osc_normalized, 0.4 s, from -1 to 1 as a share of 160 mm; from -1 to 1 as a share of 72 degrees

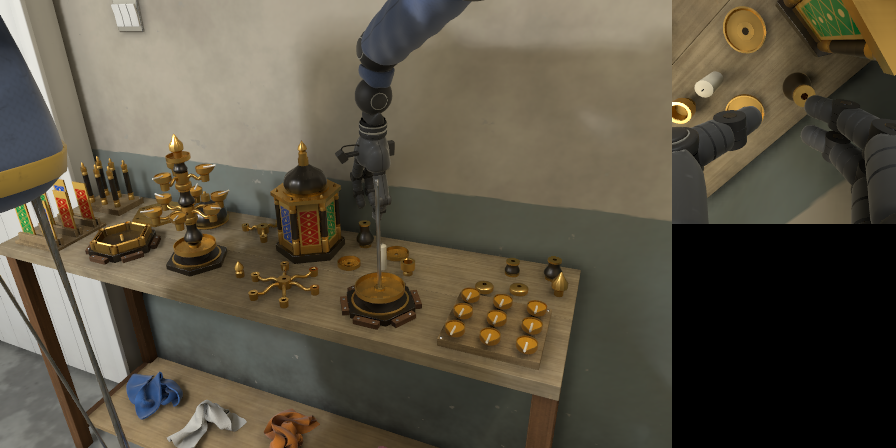R 832 -63 121, 8 12 -99, 48 87 14, 38, tips 0 -32 176, 15 28 177, -15 28 177. Camera -69 -799 643, 65 62 -44, 67 -74 -6

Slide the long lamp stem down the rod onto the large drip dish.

[0.042, 0.134, -0.096, 0.008, 0.005, -0.004, 0.50, 0.000, 0.010, -0.001, 0.000, 0.001, -0.001, 0.000, 0.001, 0.003]
